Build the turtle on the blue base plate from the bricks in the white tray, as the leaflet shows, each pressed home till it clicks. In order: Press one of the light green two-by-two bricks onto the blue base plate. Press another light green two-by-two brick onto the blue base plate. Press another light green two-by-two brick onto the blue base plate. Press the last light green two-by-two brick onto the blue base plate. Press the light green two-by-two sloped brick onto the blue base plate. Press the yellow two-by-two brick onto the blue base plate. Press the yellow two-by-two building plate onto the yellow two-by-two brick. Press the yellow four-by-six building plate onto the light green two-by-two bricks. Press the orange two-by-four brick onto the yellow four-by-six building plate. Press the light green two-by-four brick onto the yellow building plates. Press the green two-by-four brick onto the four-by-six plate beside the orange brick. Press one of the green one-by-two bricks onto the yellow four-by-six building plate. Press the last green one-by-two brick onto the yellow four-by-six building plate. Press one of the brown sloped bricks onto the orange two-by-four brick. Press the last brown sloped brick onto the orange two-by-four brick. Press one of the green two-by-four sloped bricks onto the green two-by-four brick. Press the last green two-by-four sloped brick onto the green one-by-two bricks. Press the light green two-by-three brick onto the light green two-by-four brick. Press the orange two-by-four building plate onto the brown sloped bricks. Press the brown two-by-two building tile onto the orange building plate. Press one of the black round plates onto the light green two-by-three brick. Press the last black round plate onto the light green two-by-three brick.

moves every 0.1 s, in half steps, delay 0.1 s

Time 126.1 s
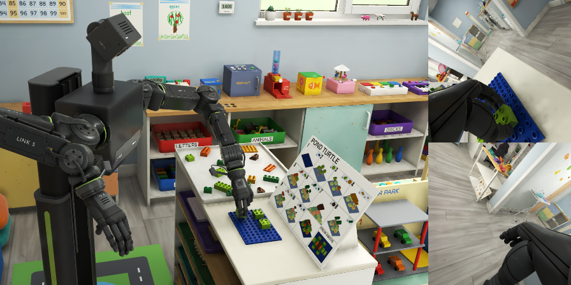C523 R448654473499600500580501440081t513490603i518589604m503590605r489590602l476588586e357592498 L532713604514599502472502596027t513481605i520442606m505441605r492464547l482465543e496642690

L498504496
L497502499t501485496i499508498
Lm499507498
hold
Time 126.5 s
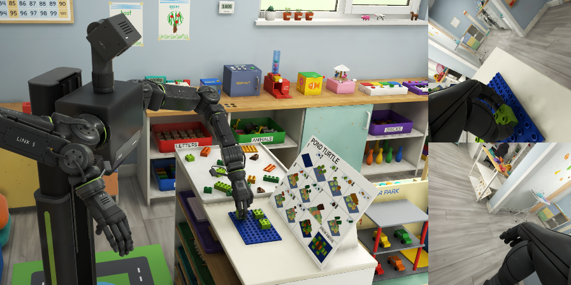C523 R448654473499600500580501440081t513490603i518589604m503590605r489590602l476588586e357592498 L532714603513599503473501596027t513481605i520442606m505441605r492464547l482465543e497642689

Lt502483496i499509498
L498502501t502480494i499510497m500508497
L498504501m500509497
L498506501
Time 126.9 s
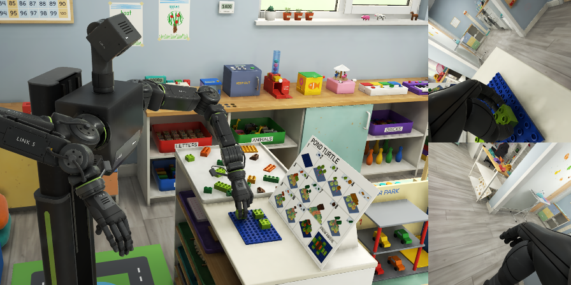C523 R448654473499600500580501440081t513490603i518589604m503590605r489590602l476588586e357592498 L532714603513599503473501596027t513481605i520442606m505441605r492464547l482465543e497642689

Lt502479494i499511497
L498506501t502477493i499512497m500510496
L498506501m500511496
L498506501
